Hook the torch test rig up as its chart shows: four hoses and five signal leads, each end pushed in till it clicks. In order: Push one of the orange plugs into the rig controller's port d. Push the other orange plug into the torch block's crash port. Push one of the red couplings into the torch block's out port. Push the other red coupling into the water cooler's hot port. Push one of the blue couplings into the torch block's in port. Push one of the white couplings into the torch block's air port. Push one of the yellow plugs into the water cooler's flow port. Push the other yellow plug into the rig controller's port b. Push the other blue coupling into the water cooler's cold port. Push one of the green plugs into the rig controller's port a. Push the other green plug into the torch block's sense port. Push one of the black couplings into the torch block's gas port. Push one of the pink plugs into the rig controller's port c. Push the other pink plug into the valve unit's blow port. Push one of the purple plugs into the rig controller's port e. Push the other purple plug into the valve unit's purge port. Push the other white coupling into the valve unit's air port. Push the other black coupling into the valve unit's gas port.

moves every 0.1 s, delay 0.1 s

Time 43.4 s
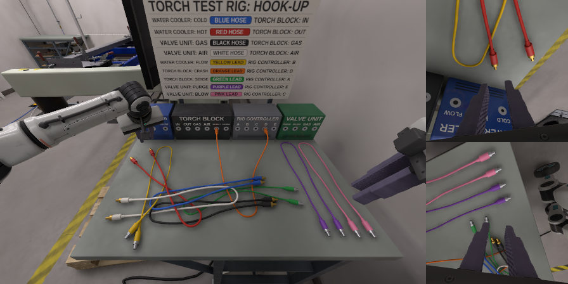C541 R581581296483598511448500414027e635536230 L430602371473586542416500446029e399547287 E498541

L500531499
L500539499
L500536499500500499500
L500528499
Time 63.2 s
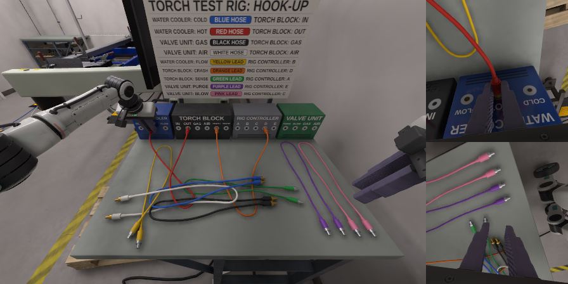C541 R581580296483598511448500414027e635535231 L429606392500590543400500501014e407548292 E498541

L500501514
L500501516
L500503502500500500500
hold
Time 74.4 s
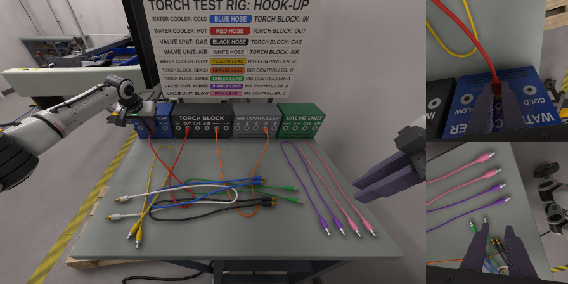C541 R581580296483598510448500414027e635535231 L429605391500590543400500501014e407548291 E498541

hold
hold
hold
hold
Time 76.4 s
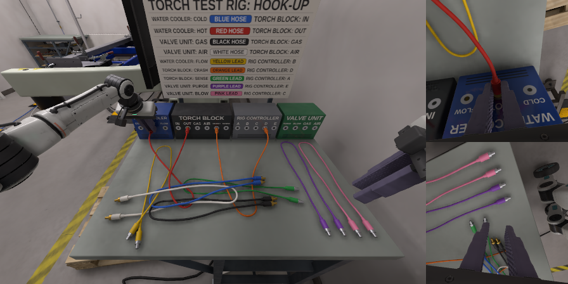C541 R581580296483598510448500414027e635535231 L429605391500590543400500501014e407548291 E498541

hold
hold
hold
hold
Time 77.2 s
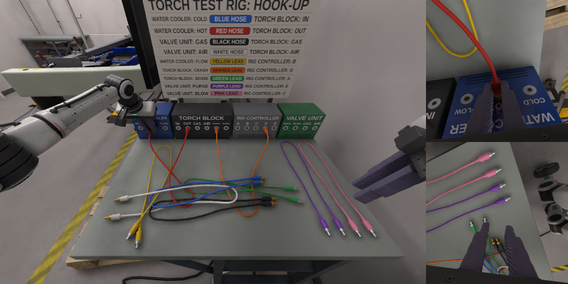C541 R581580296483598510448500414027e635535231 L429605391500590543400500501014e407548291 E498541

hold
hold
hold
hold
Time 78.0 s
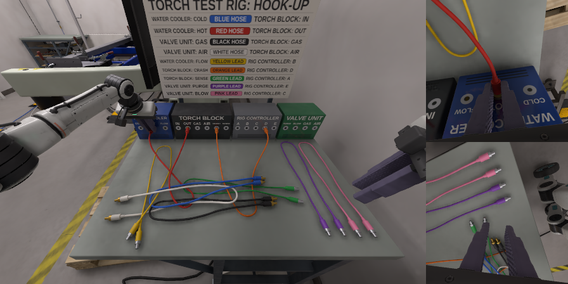C541 R581580296483598510448500414027e635535231 L429605391500590543400500501014e407548291 E498541

hold
hold
hold
hold
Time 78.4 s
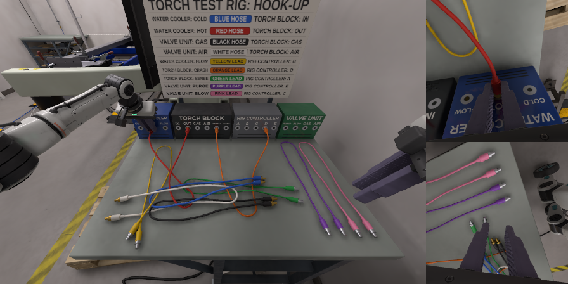C541 R581580296483598510448500414027e635535231 L429605391500590543400500501014e407548291 E498541

hold
hold
hold
hold
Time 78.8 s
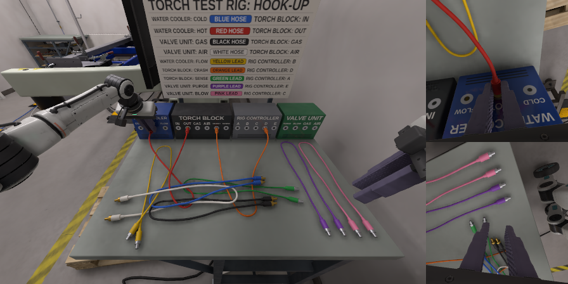C541 R581580296483598510448500414027e635535231 L429605391500590543400500501014e407548291 E498541

hold
hold
hold
hold
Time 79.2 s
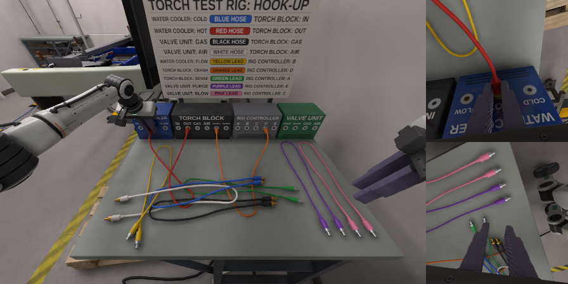C541 R581580296483598510448500414027e635535231 L429605391500590543400500501014e407548291 E498541

hold
hold
hold
hold
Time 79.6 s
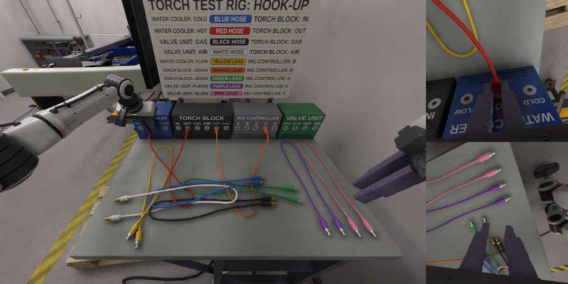C541 R581580296483598510448500414027e635535231 L429605391500590543400500501014e407548291 E498541

hold
hold
hold
hold
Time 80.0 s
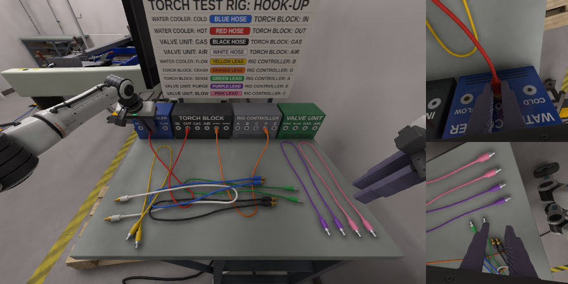C541 R581580296483598510448500414027e635535231 L429605391500590543400500501014e407548291 E498541

hold
hold
hold
hold
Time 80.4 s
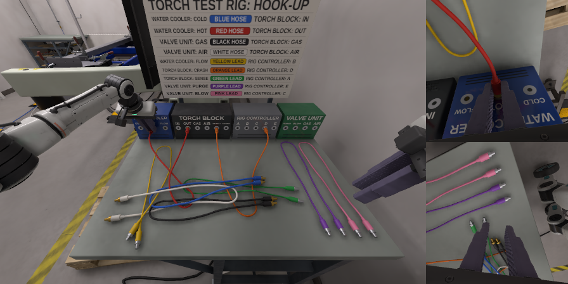C541 R581580296483598510448500414027e635535231 L429605391500590543400500501014e407548291 E498541

hold
hold
hold
hold
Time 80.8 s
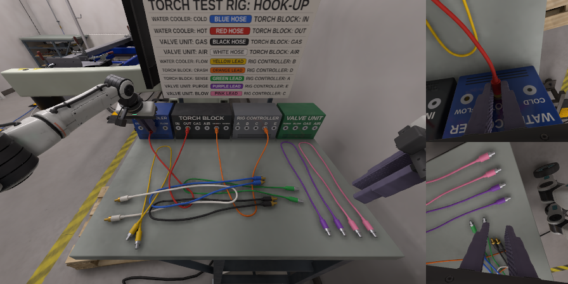C541 R581580296483598510448500414027e635535231 L429605391500590543400500501014e407548291 E498541

hold
hold
hold
hold
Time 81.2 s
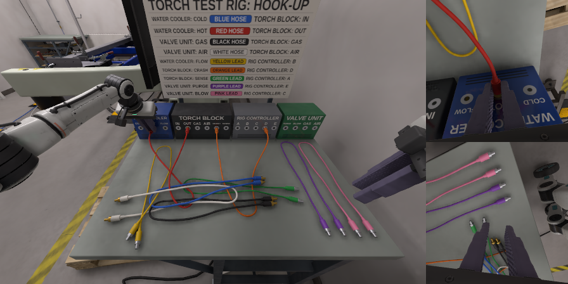C541 R581580296483598510448500414027e635535231 L429605391500590543400500501014e407548291 E498541

hold
hold
hold
hold
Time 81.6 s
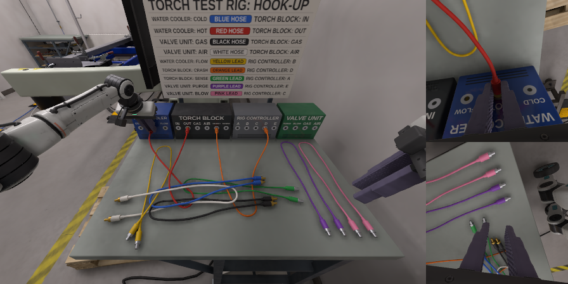C541 R581580296483598510448500414027e635535231 L429605391500590543400500501014e407548291 E498541

hold
hold
hold
hold
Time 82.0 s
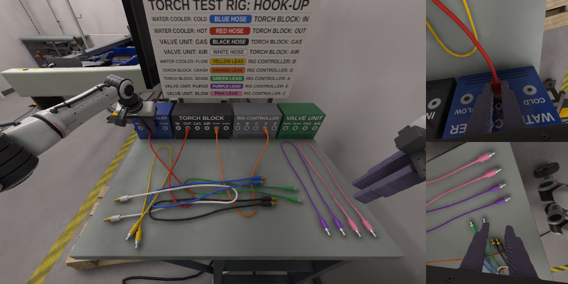C541 R581580296483598510448500414027e635535231 L429605391500590543400500501014e407548291 E498541

hold
hold
hold
hold
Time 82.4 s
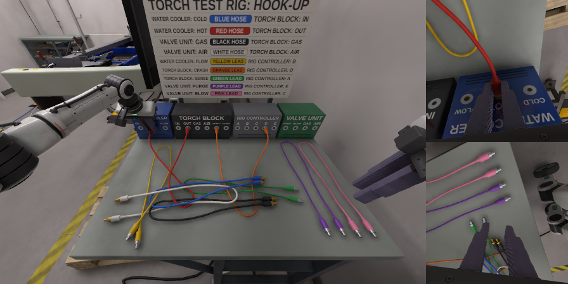C541 R581580296483598510448500414027e635535231 L429605391500590543400500501014e407548291 E498541

hold
hold
hold
hold
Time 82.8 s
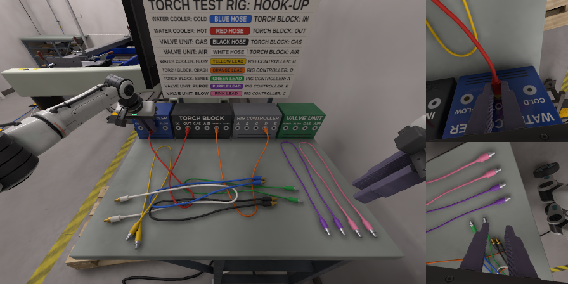C541 R581580296483598510448500414027e635535231 L429605391500590543400500501014e407548291 E498541

hold
hold
hold
hold
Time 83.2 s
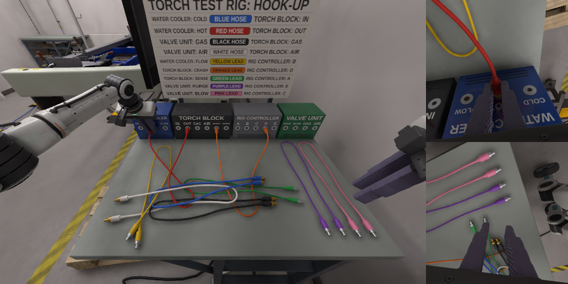C541 R581580296483598510448500414027e635535231 L429605391500590543400500501014e407548291 E498541

hold
hold
hold
hold
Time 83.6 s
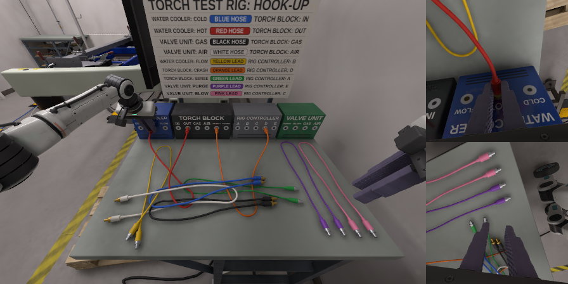C541 R581580296483598510448500414027e635535231 L429605391500590543400500501014e407548291 E498541

hold
hold
hold
hold
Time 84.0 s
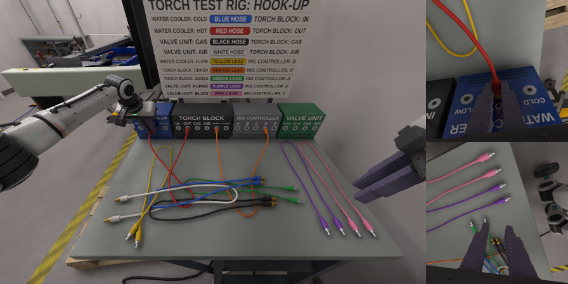C541 R581580296483598510448500414027e635535231 L429605391500590543400500501014e407548291 E498541

hold
hold
hold
hold
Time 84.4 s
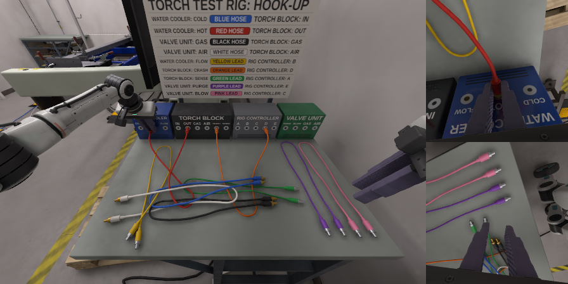C541 R581580296483598510448500414027e635535231 L429605391500590543400500501014e407548291 E498541

L500500500500500500500
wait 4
L500500500500500500513
hold
hold
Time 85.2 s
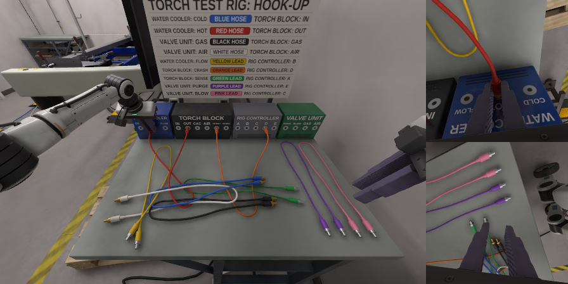C541 R581580296483598510448500414027e635535231 L429605391500590543400500501014e407548291 E498541

hold
hold
hold
L500494496
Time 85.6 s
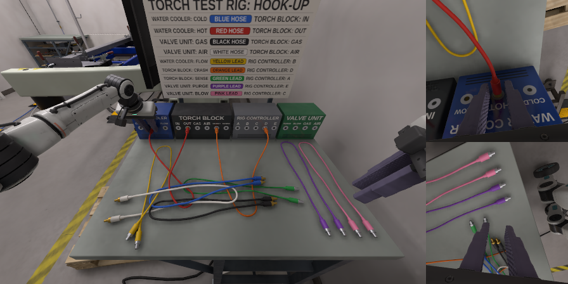C541 R581580296483598510448500414027e635535231 L429605391500590543400500501027e407548291 E498541

L500480488499500500500
L510472480499505500500
L531478474499514500500
L549489472498521500500
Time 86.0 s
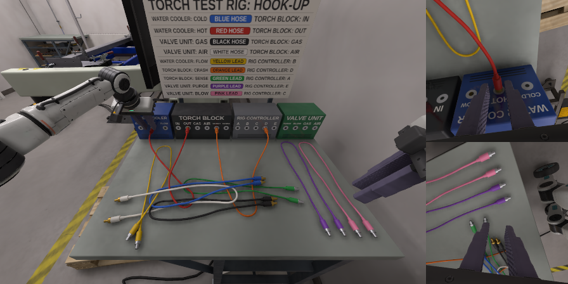C541 R581580296483598510448500414027e635535231 L432597385502591542400500506027e400546288 E498541

L559497471497525500500
L563501471497527501500e508500504
L563503471498527501500
L562503472498527500500
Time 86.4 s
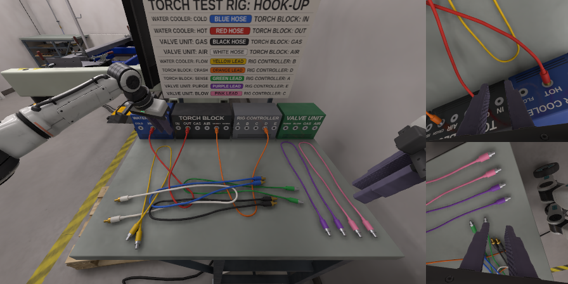C541 R581580296483598510448500414027e635535231 L457596372516592536409499542027e403546289 E498541

L562503472497527500500
L562503472498527501500
L562503472498527501500e530499511
L562504472499526502500
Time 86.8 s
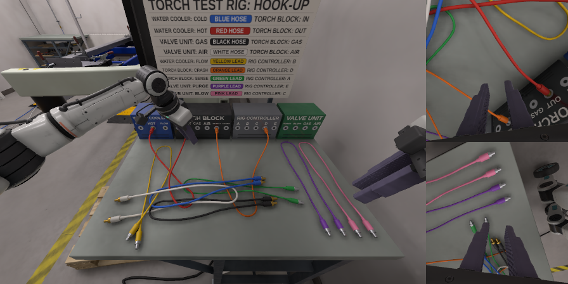C541 R581580296483598510448500414027e635535231 L485597360527593524434500575027e414547294 E498541

L562504472499524502500
L562507471499522501500
L561509472499520501500
L560512473500518501500
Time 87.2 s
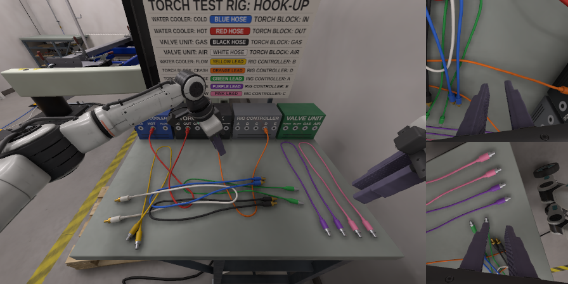C541 R581580296483598510448500414027e635535231 L511600347531594512464500593027e433548297 E498541

L560513473500516501500e546501499
L554512476500514500500e543500497
L542509481500510500500
L526506488500506500500
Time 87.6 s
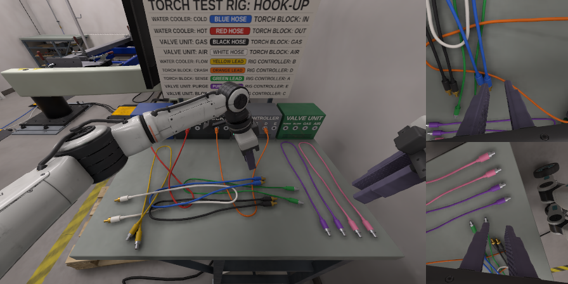C541 R581580296483598510448500414027e635535231 L533604337532595505485500599027e448548296 E498541

L511503495500503500500
hold
L500500500
hold
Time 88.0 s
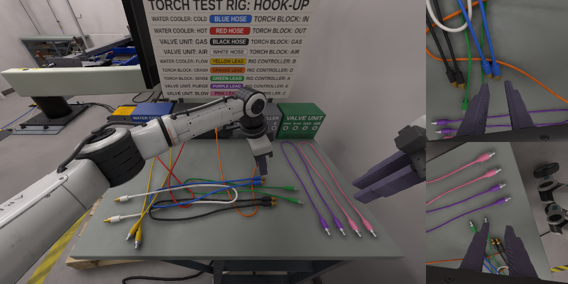C541 R581580296483598510448500414027e635535231 L540606334531595502491500600027e454549295 E498541

hold
hold
hold
hold
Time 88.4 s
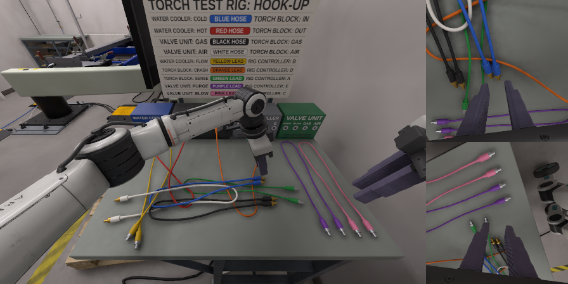C541 R581580296483598510448500414027e635535231 L541606334532595503491500600027e454549295 E498541

hold
hold
hold
hold
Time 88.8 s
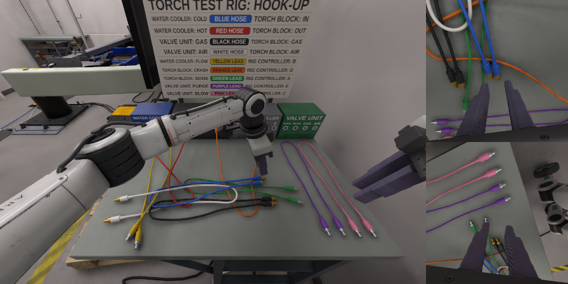C541 R581580296483598510448500414027e635535231 L540606334532595503491500600027e454549295 E498541

hold
hold
hold
hold
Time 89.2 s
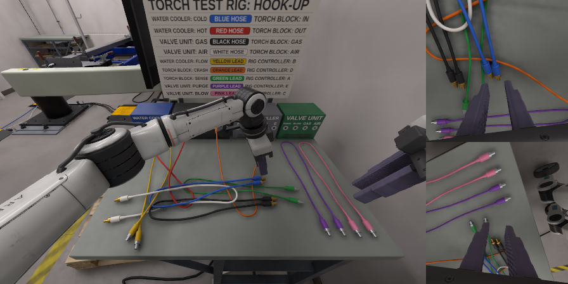C541 R581580296483598510448500414027e635535231 L540606334532595503491500600027e454549295 E498541

hold
hold
hold
hold
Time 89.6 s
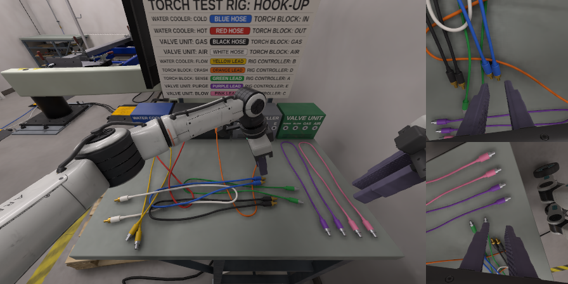C541 R581580296483598510448500414027e635535231 L540606334532595503491500600027e454549295 E498541

hold
hold
L515506503501498494487
L528513506502495488500
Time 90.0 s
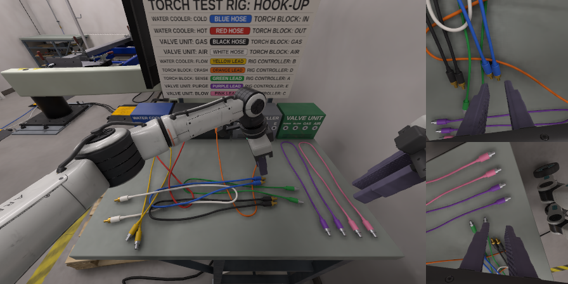C541 R581580296483598510448500414027e635535231 L540606334532595503491500600027e454549295 E498541

L524525504502496490500
L513532502501498495500
L504528501501499498500
L499518501
